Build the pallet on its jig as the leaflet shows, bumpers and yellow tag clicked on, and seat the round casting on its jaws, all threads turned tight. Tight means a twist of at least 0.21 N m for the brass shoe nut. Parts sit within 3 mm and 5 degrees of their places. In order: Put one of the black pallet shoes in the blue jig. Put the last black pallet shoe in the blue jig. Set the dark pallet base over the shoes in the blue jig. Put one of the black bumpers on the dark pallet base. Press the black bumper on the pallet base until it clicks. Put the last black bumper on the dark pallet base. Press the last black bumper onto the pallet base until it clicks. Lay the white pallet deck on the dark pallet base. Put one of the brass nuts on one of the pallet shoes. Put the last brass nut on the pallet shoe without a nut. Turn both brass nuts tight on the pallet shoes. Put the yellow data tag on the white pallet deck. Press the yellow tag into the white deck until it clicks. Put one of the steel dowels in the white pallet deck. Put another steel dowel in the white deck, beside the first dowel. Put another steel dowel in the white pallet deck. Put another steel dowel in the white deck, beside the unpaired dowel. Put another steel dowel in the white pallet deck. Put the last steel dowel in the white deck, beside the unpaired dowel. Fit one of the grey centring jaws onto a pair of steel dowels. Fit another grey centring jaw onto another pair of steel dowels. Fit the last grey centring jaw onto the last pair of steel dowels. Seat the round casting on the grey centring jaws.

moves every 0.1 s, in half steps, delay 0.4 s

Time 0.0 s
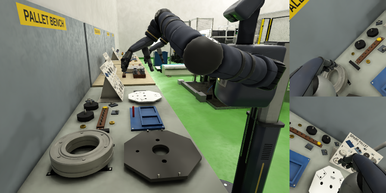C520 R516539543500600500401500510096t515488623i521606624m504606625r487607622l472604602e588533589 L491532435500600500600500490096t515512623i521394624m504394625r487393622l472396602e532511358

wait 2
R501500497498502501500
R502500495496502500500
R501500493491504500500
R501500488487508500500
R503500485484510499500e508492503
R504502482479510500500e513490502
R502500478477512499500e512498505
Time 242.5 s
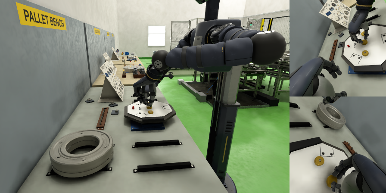C520 R505592487501600500413501450008t516536623i523558625m506559624r490540566l479539559e530562579 L499568430500600500562500421040t515481624i524426625m506426625r490460566l479461560e582508374

R498516501
R501518502
R501522502
R502528504502500499500
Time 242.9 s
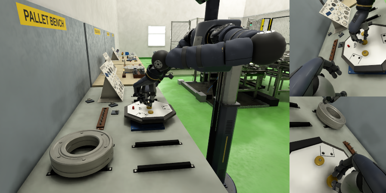C520 R505592488501600500413500450009t515535624i524560625m506560625r490540566l479539559e530562579 L499568430500600500562500421040t515481624i524426625m506426625r490460566l479461560e582508374

R504532503
R502536504t501501500m500503502
R502540504
Rt501506499i500498500m500501501r500500499l500500499
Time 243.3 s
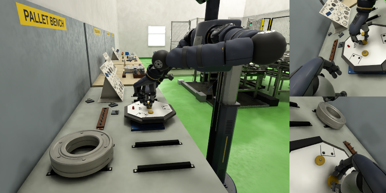C520 R505594487500600499413499450012t515532624i523560625m506559624r490540566l478539560e531563579 L500568430500600500562500421040t515481624i524426625m506426625r490460566l479461560e582508374

Rt502511497i500496499m500498500r500500497l501500497
Rt502517495i499493498m500495499
Rt503518494i499493497m500494498r500500497
Rm500495499r500500497l501500498
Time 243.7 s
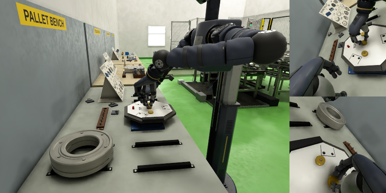C520 R505594487499600499414498450012t514533624i523560625m506559623r490540566l478539560e531563579 L500568430499600500562500421040t515481624i524426625m506426625r490460566l479461560e582508374

Rt503515496m500499500l501500498
R497536504i499492498r500500497l500500498
R497526504r500500497l500500498e501500506
R496516502t503513496i499492498
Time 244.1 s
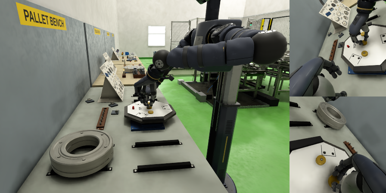C520 R505595487499600499414499450008t513534623i523561625m506555622r490540563l479539557e531563579 L500568430499600500562500421040t515481624i524426625m506426625r490460566l479461560e582508374

R496502502t502506498i499497499m500505501r500500501l501500500
R496490502t502493500i500506500m500514503l500500503
R496488502t501484501i500512500m500519503r499501505
R501490502t500482502i500513501m500516502 L501498502
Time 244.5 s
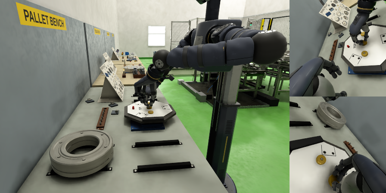C520 R505595487500600499413499450007t513536623i524562625m506554622r490540560l479539554e531563579 L500568430500600500562500421040t515481624i524426625m506426625r490460566l479461560e582508374

Rr500500504l500500502
Rt500495500i500503500r500500502l500500502
Rr500500502
Rl500500502
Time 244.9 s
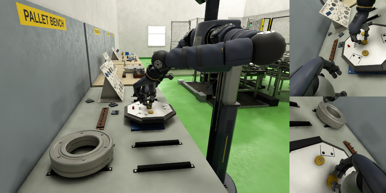C520 R505593487500600500413501450020t515531623i524566625m506566625r490540561l479539556e530562579 L499568430500600500562500421040t515481624i524426625m506426625r490460566l479461560e582508374

hold
hold
R500502500
R500506500l501500500
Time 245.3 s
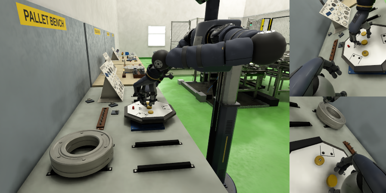C520 R505593488500600500413500450040t515519624i524574626m506575625r490541565l478539558e530562579 L499568430500600500562500421040t515481624i524426625m506426625r490460566l479461560e582508374

R500514500
R500520500
R500516500
R501510502
R501506502
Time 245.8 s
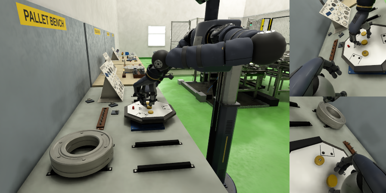C520 R505593488500600500413500450041t515519624i524574625m506575625r490541566l478539560e530562579 L499568430500600500562500421040t515481624i524426625m506426625r490460566l479461560e582508374

hold
hold
Rt500508500i500491500m500492500
Rt500512500i500488500m500488500
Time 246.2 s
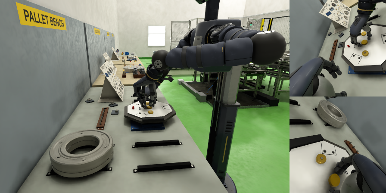C520 R505596488500600500413500450041t515519624i524574625m506575625r490541566l479539559e531563580 L499568430500600500562500421040t515481624i524426625m506426625r490460566l479461560e582508374

Rt500511500m500488500
Rt500505499i499497499m500497499
Rt501513496i499494497m500496497r500500497l500500498
Rt502521493i498490497m500493496
Rt502521493i498489497m500492496r500500497l501500497
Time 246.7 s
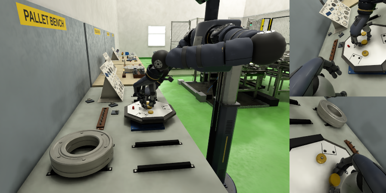C520 R505596488500600500413500450028t515525624i524568626m506569626r490541566l479539559e531563580 L499568430500600500562500421040t515481624i524426625m506426625r490460566l479461560e582508374

Rt502521494i498488497m500490497r500500497
Rl501501498
Rr500500497l500500498
Rt502521493l500500498
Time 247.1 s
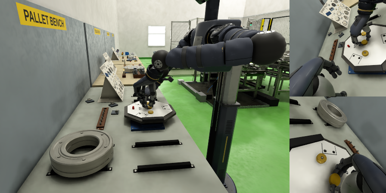C520 R505597488500600500413500450023t515528624i524567625m506566625r490541564l479539558e531563580 L499568430500600500562500421040t515481624i524426625m506426625r490460566l479461560e582508374

R500500500r500501497l500500498
R500496500
Rr500501497l500501498
R500496500
hold
Rr500501499l500501499
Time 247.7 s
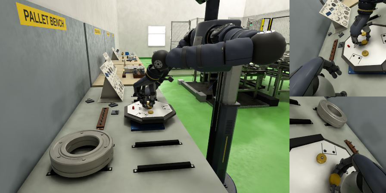C520 R505597488500600500413500450023t515528624i524566625m506566625r490541560l479540554e531563580 L499568430500600500562500421040t515481624i524426625m506426625r490460566l479461560e582508374

hold
Rt501511497i499494498m500495498
R500498500t500501500i500500501m500499500r500499500l500499501
Rt500499500i500502500m500502500
Rt500498500i500503500m500503500
Rt500497500i500504500m500504500
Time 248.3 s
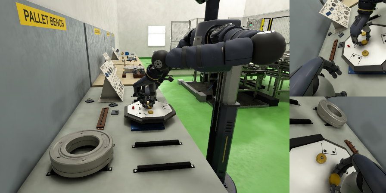C520 R505596488500600500413500450025t515527624i524567626m506566626r490542557l478541552e531563580 L499568430500600500562500421040t515481624i524426625m506426625r490460566l479461560e582508374

Rt500494500i500505500m500505500r500499502l501500502
Rt500495500l501498503
Rr500499506l501499505
Rm500501500r500500504
Rr500500503l500500503
Rr500500502
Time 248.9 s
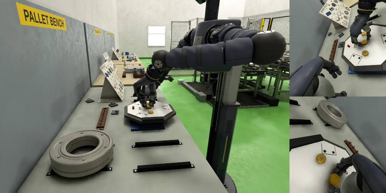C520 R505596488500600500413500450034t515522624i524572626m506572625r490541558l478540553e531563580 L499568430500600500562500421040t515481624i524426625m506426625r490460566l479461560e582508374

Rr500500502l500500502
Rr500500502
Rr500500502
hold
R500496500 L495502503t500496500i500505500m500505500
R500486500 L486506507500498500500
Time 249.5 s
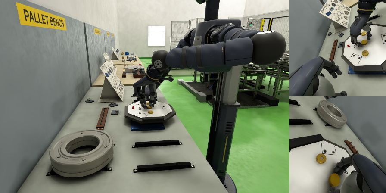C520 R505596488500600500413500450038t515520624i524573626m506573625r490540564l478539559e531563580 L499568430500600500562500421040t515481624i524426625m506426625r490460566l479461560e582508374

R497470508 L472514515500492500500t500496500
R496456522500498500500 L452522525500486500500t500496500i500504500m500504500
R494450548500494500500e485474544 L434530534500480500500t500496500e437532517
R490454575500490500500e490468575 L422536541500472500500t500496500i499502500e425536526
R487462595500488500500e504464597 L413538546500466500500t501486497i499507499m500507498r500500498l500499498e420540533
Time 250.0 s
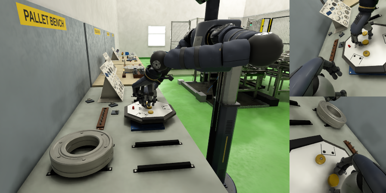C520 R505594488500600500413500450038t515520624i524573626m506573625r490540565l478539559e531563579 L497569431500600500563500422033t515478624i524430625m506430625r490460566l479461560e580509374

R486468602500486500500 L412540548498462501500t500497500i499502500m500502500r499500500l500499500
R487472604499486498500 L412542548498460501500t500502500i500499500m500499500r500500501
R487476604501484497500 L411542546499458503500m500496501l500500501
R487478604502482499500 L412542544499458503500
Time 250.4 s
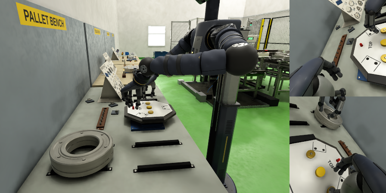C520 R503584500500600500416500445038t515520624i524573626m506573625r490540565l478539559e528558589 L482577439501600501575500434025t515473624i524433625m506433625r490460566l479461560e567516378

R485478605500482500500 L412542544498460501500
R486480607499482498500 L413540546498464501500
R486482607499482498500 L417538544499468503500
R486482607500482500500 L431532536499474503500
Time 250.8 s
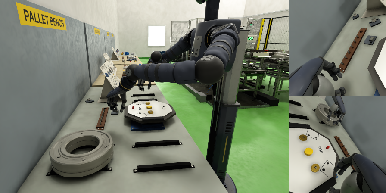C520 R500578523500600501423500436038t515520624i524573626m506573625r490540565l478539559e534548613 L462586449501600500592499460024t515472624i523434625m506434625r490460566l478460560e549526389

R487482604500482500500 L446526526499484503500
R487482604500484500500 L464516517499490503500
R487484604500486500500 L481508508
R489486599500486500500 L494502501500498500500
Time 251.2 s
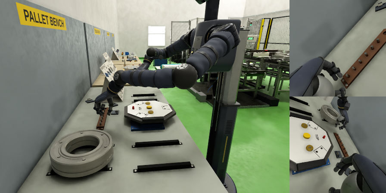C520 R496574547500600500433500426038t515520624i524573626m506573625r490540565l478539559e546533634 L444595458501600500599499485025t515473624i523433625m506433625r490460566l478461560e534534406

R490488589499488498500
R490490571499492498500
R492492549
R497496529502498499500
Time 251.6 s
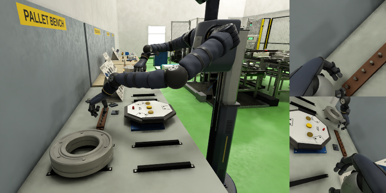C520 R493570570500600500442500418038t515520624i524573626m506573625r490540565l478539559e560518646 L437598462500600500600500491025t515473624i523433625m506433625r490460566l478461560e528537415

R499498512
hold
hold
hold
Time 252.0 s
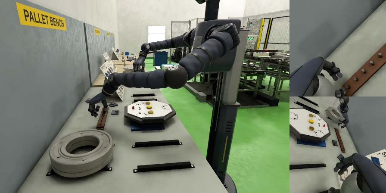C520 R491568584500600500446500416038t515520624i524573626m506573625r490540565l478539559e567511649 L437598462501600500600499491025t515473624i523433625m506433625r490460566l478461560e528537416

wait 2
R501500497 L499500498
hold
L500500500
hold
R500500500
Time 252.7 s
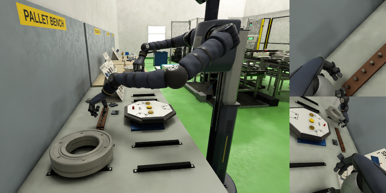C520 R491568585501600500447501415038t515520624i524573626m506573625r490540565l478539559e568511649 L437598461501600500600499491025t515473624i523433625m506433625r490460566l478461560e528537416

L500502500
L500508500e497494499
L502516499e498500501
L502528499
L503538501
L500538500499500503500
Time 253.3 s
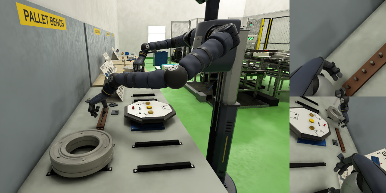C520 R491568584501600500447501415038t515520624i524573626m506573625r490540565l478539559e568511649 L437598461501600500600499491025t515473624i523433625m506433625r490460566l478461560e528537416

L500532500
L500522500
L500512500
hold
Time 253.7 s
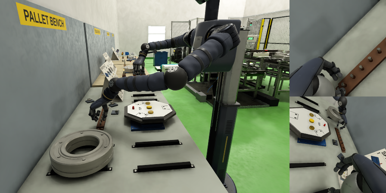C520 R491568584501600500447501415038t515520624i524573626m506573625r490540565l478539559e568511649 L437605461501600500600499491025t515473624i523433625m506433625r490460566l478461560e528539417

hold
hold
Lt500496500i500504500m500504500
hold
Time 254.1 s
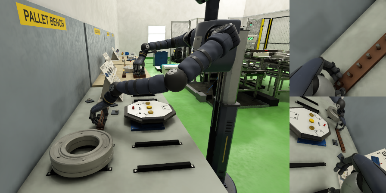C520 R491568584501600500447501415038t515520624i524573626m506573625r490540565l478539559e568511649 L437609461500600500600500491025t515473624i523433625m506433625r490460566l478461560e528541419

Li500504500m500505500
Lt500497500i500504500m500505500
Li500504500m500505500
Lt499497500i500504500m500505500
Lt499497500i500504500m500505500
Lt500497500i500504500m500505500
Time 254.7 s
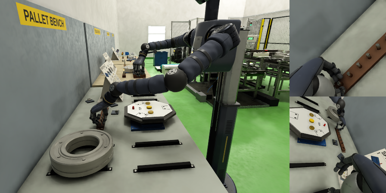C520 R491568584501600500447501415038t515520624i524573626m506573625r490540565l478539559e568511649 L437609461499600500600501491017t515469624i523437625m506437625r490460566l478461560e529541419

Lt500497500i500505500m500505500
Lt500497500i500505500m500505500
Lt500501500i500505500m500500499
Lt500498500i500501500m500502499
